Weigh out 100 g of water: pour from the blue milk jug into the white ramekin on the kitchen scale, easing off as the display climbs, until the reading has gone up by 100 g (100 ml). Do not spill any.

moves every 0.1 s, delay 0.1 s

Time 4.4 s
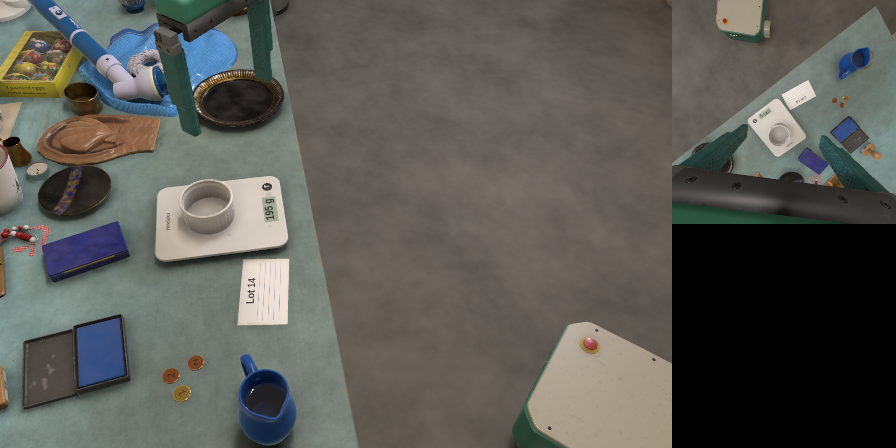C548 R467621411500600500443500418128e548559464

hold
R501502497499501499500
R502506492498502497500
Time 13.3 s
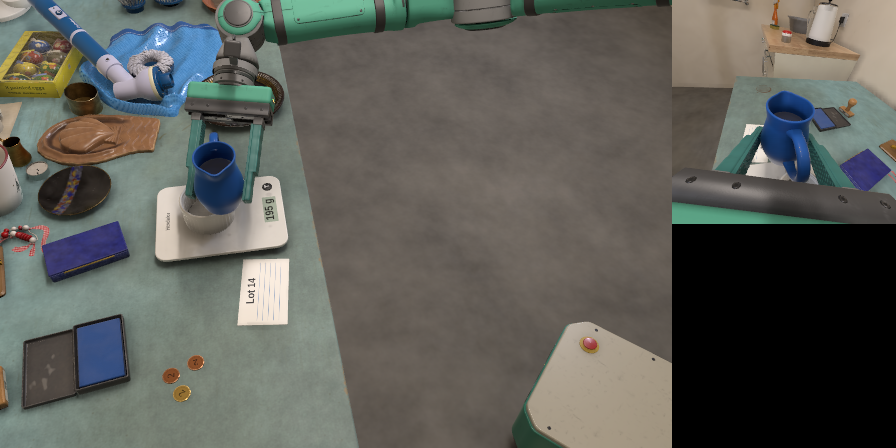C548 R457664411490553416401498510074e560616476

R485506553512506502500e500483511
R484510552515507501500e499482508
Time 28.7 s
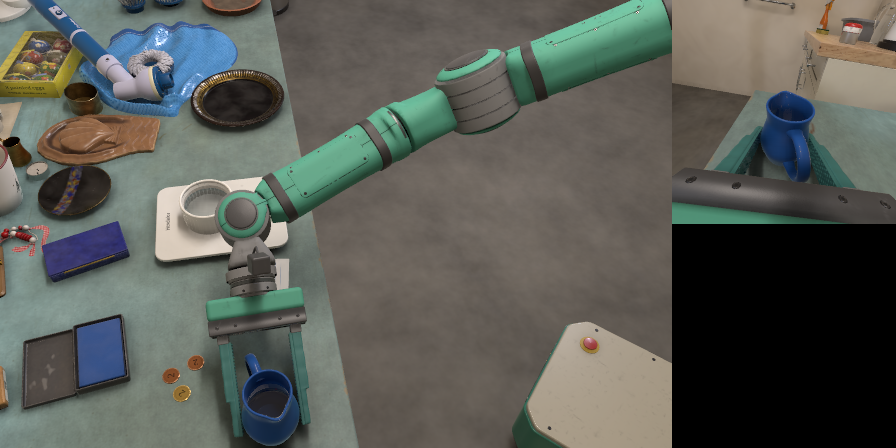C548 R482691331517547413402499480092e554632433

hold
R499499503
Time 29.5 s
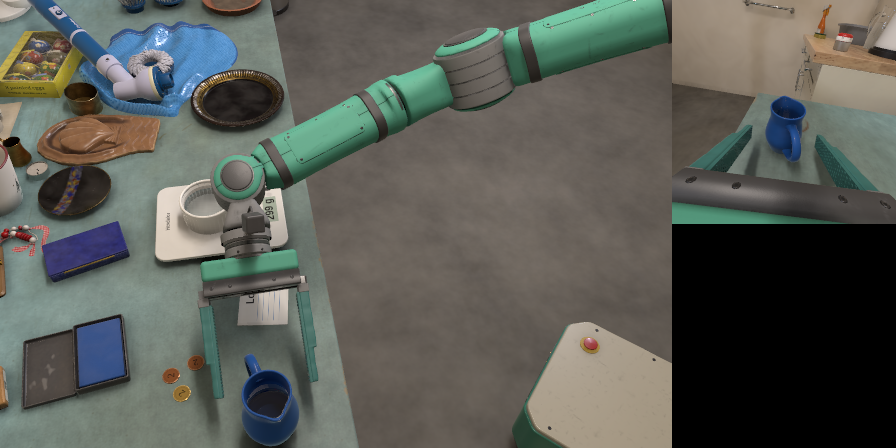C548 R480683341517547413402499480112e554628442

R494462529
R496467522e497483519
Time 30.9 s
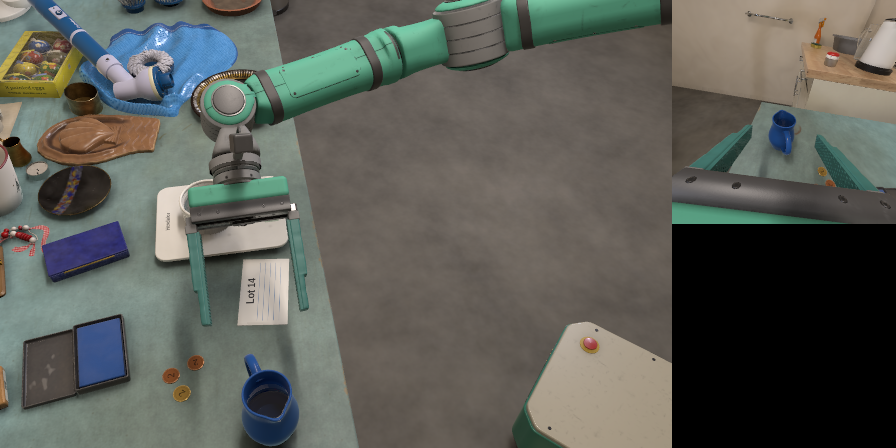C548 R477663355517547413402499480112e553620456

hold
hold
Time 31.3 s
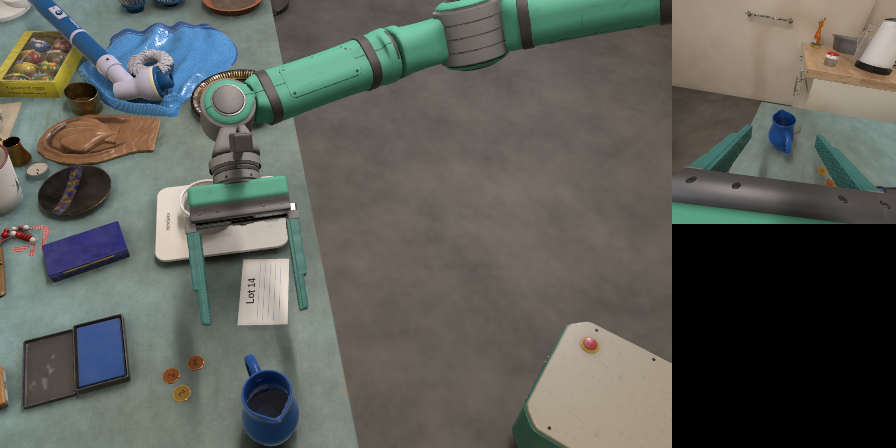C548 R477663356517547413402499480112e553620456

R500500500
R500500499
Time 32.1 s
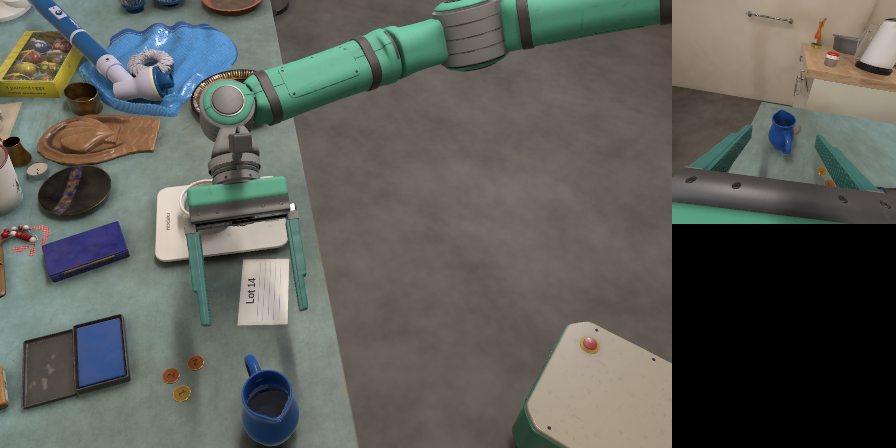C548 R477663356517547413402499480112e553620456

R501499499
R500500501
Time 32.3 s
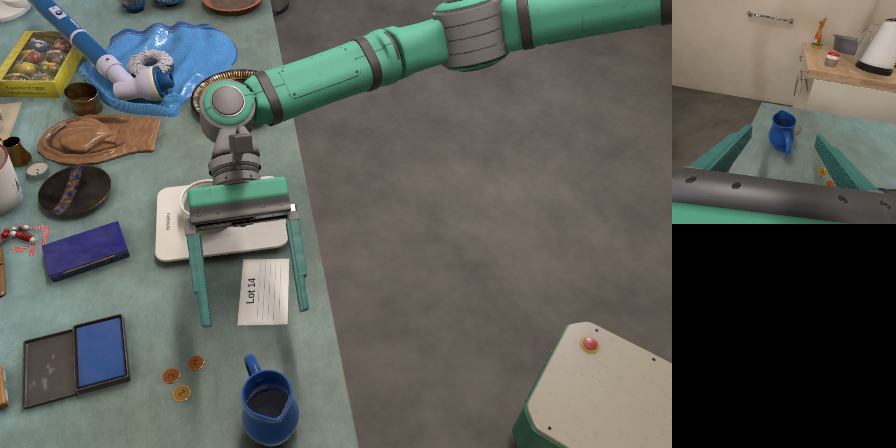C548 R477663355518547413402499480112e553620455

hold
hold
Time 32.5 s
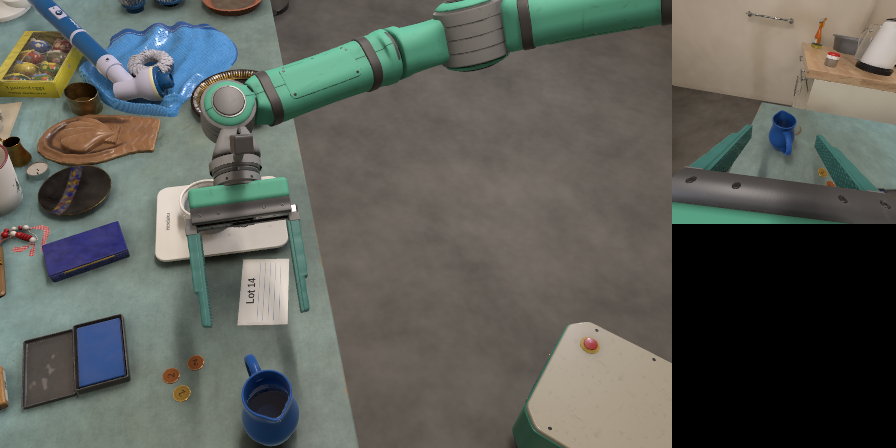C548 R477663355517547413402499480112e553620455

hold
hold
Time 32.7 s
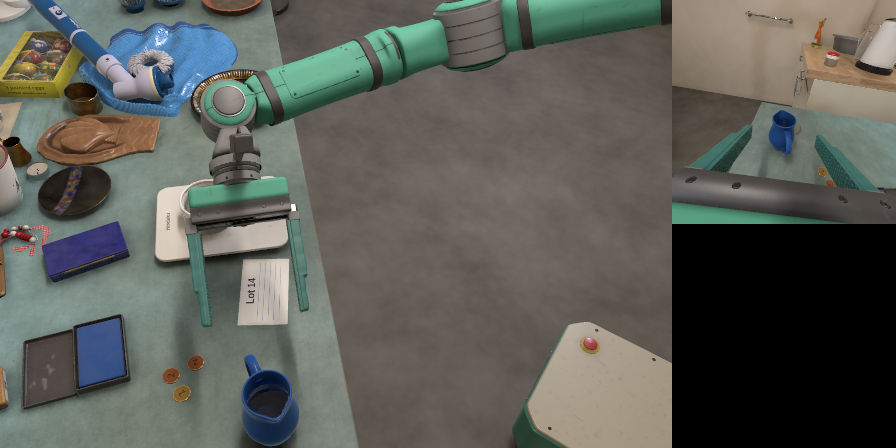C548 R477663355517547413402499480112e553620456

hold
hold
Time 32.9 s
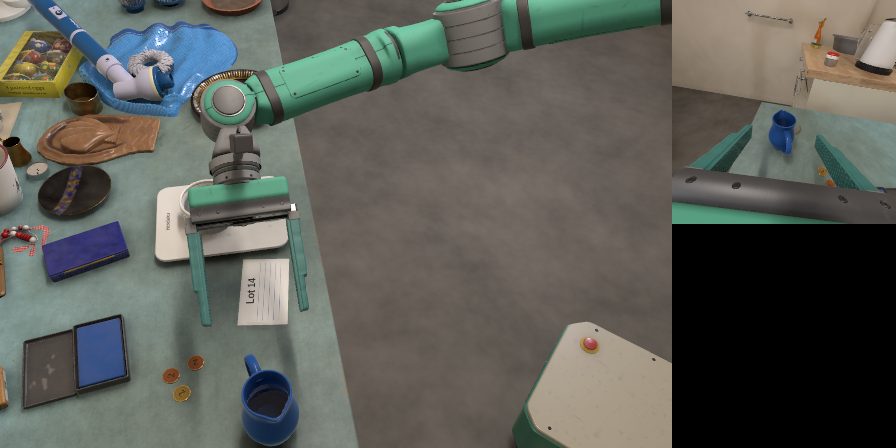C548 R477663355517547413402499480112e553620456

hold
hold
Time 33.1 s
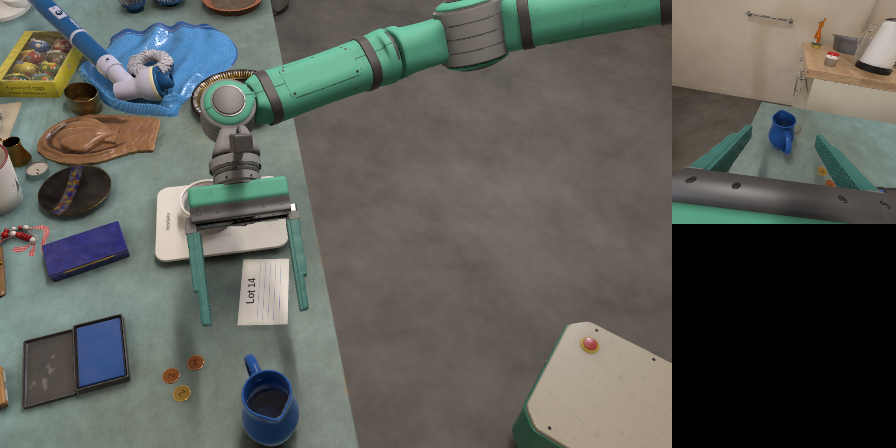C548 R477663356517547413402499480112e553620456

hold
hold
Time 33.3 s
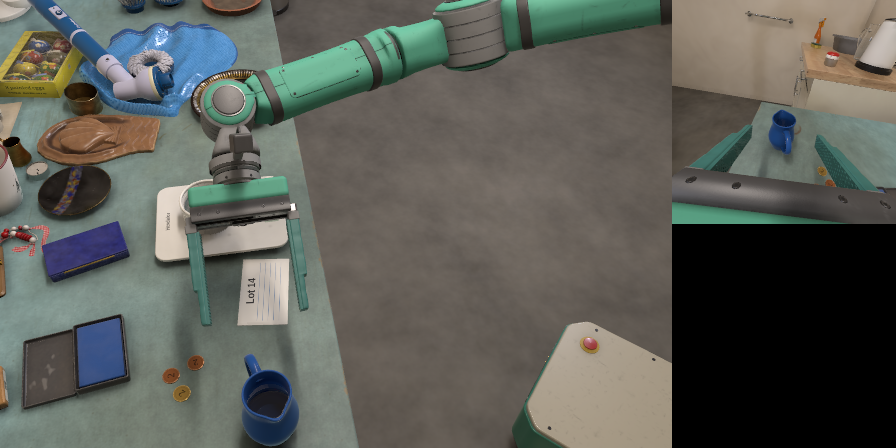C548 R477663356517547413402499480112e553620456

hold
hold
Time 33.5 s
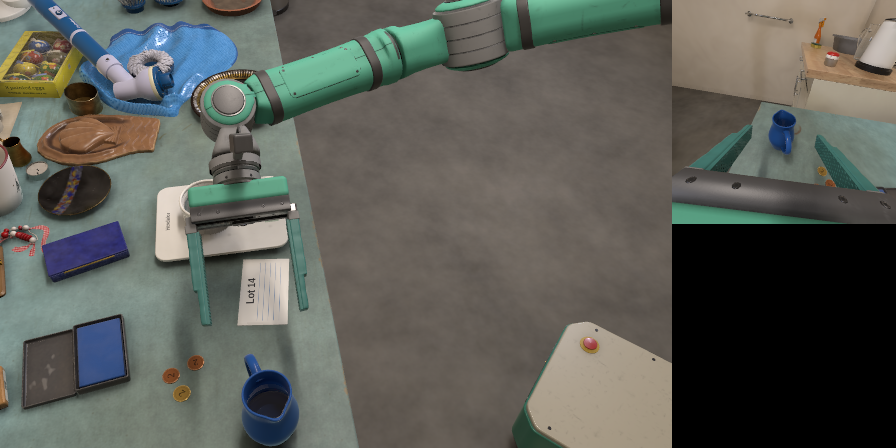C548 R477663356517547413402499480112e553620456

hold
hold
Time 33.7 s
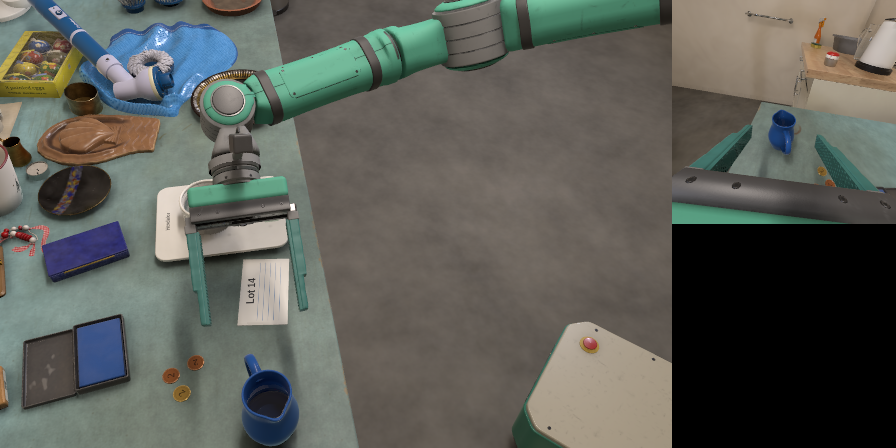C548 R477663356517547413402499480112e553620456

hold
R500499500
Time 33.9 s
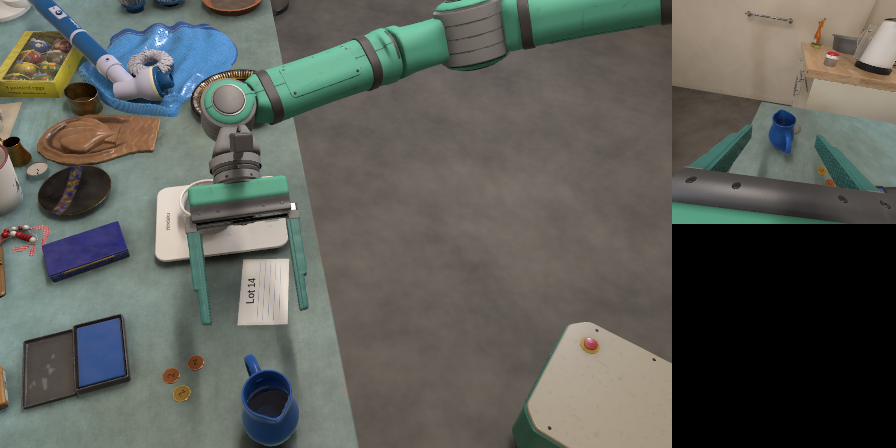C548 R477663356517547413402499480112e553620456

R500499499
hold
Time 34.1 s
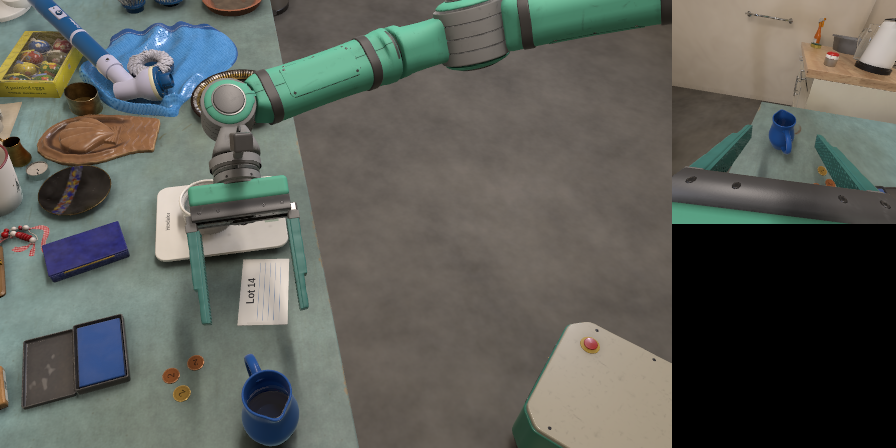C548 R477663356517547413402499480112e553620456

R500500499
hold
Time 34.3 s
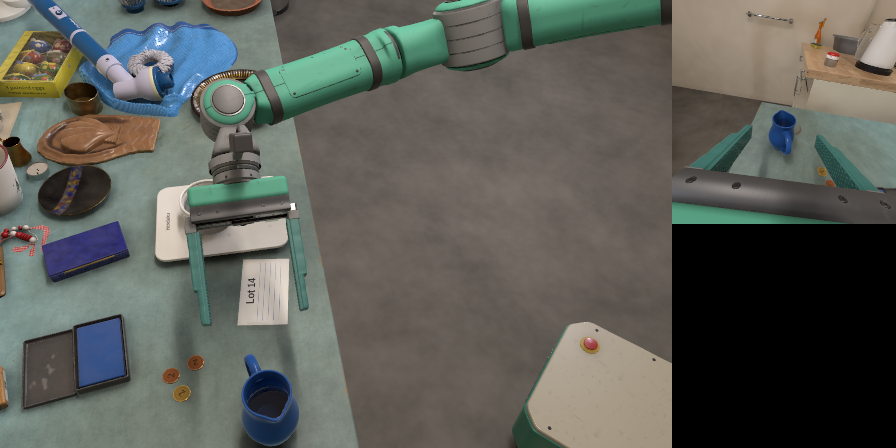C548 R477663355518547413402499480112e553620456

hold
hold
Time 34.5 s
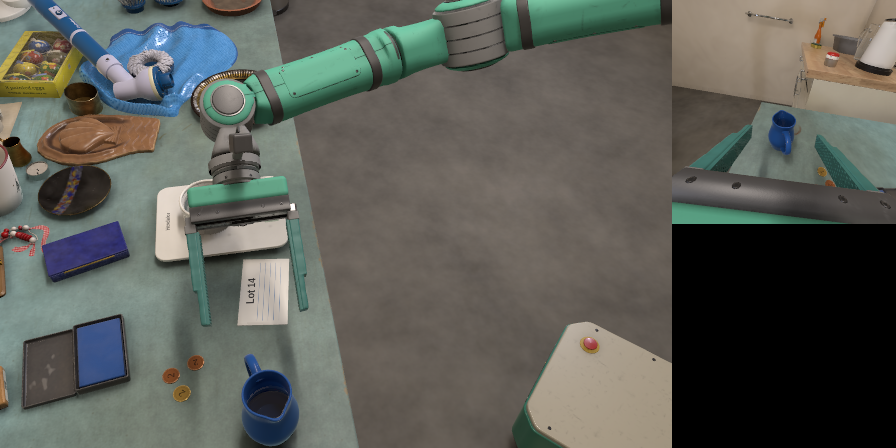C548 R477663355518547413402499480112e553620455

hold
hold
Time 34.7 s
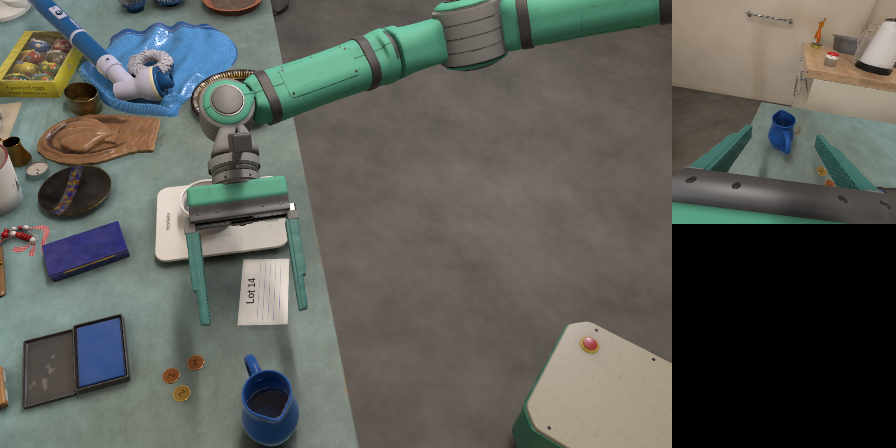C548 R477663355518547413402499480112e553620456

R500500502
hold
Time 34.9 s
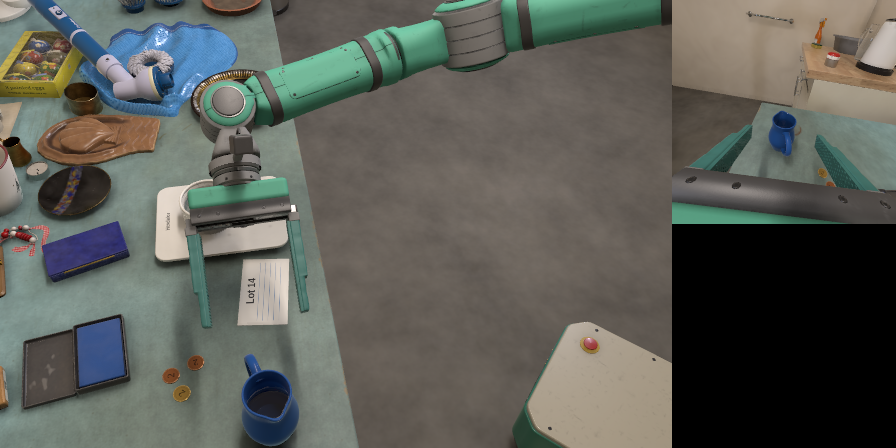C548 R477663355518547413402499480112e553620455

hold
hold
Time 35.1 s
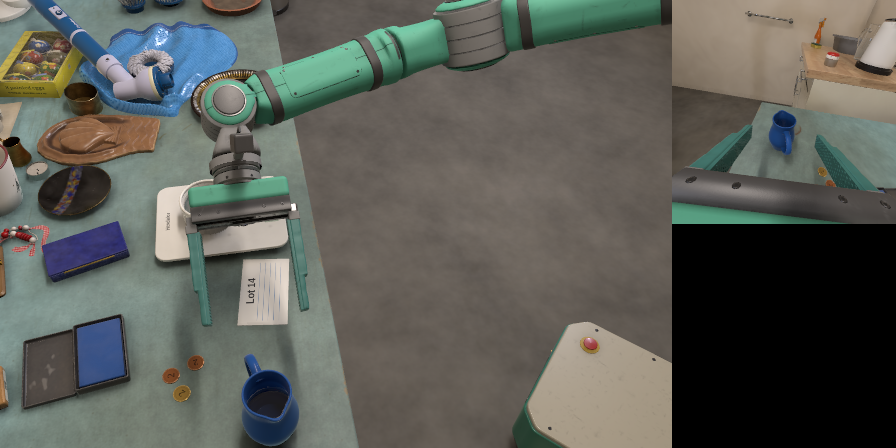C548 R477663355517547413402499480112e553620456

hold
hold
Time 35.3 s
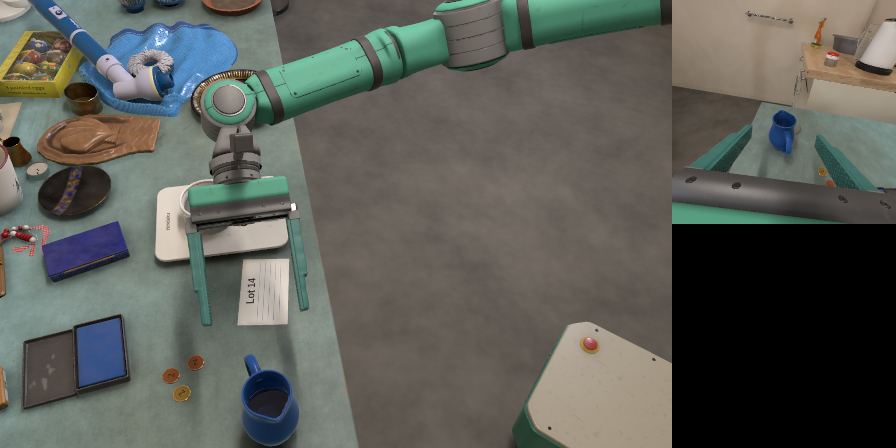C548 R477663355517547413402499480112e553620456

hold
hold
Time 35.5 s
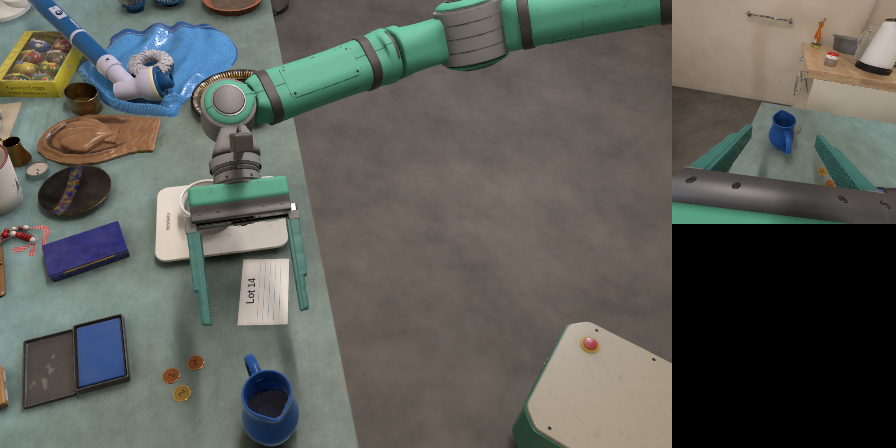C548 R477663356517547413402499480112e553620456

R500500500
hold
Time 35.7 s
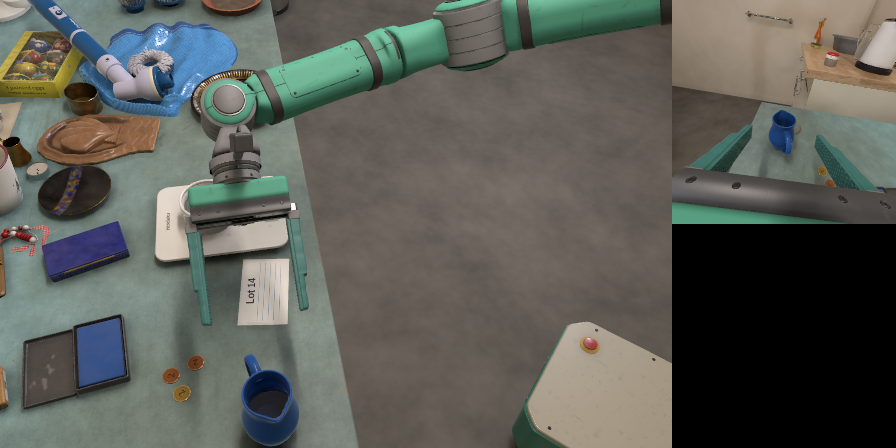C548 R477663356517547413402499480112e553620456

hold
hold
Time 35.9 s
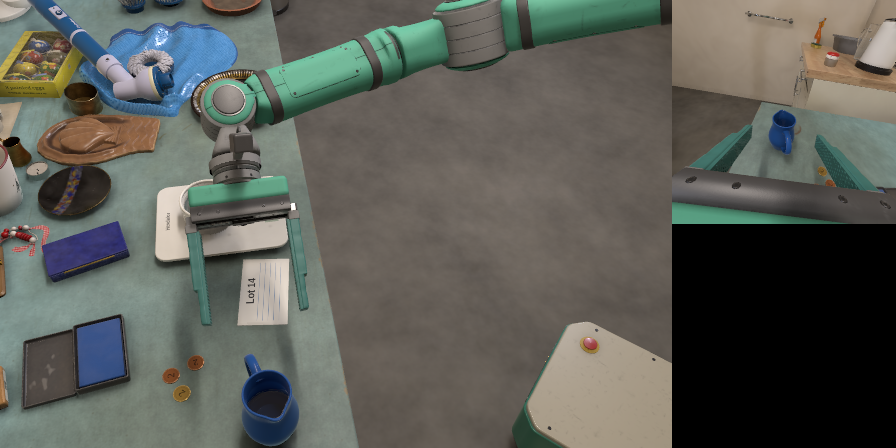C548 R477663356517547413402499480112e553620456

hold
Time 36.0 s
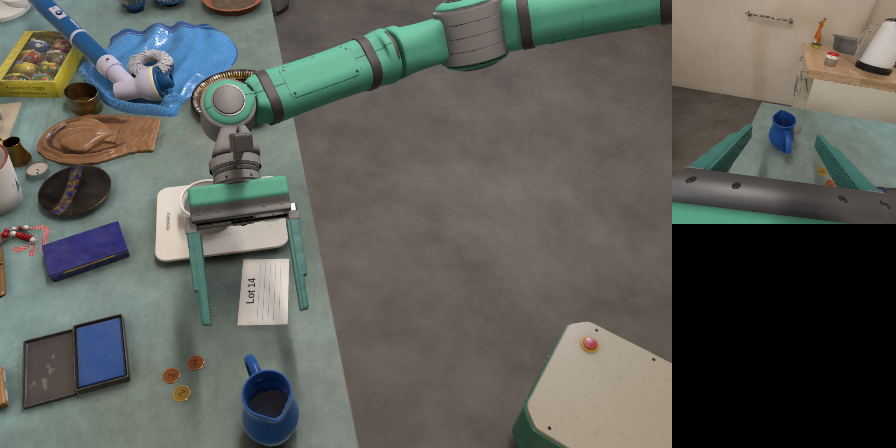C548 R477663356517547413402499480112e553620456

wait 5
R500500500
R500500499
hold
hold
R500500499
hold
R500500502
hold
R499500502
hold
hold
hold
R501499499
done
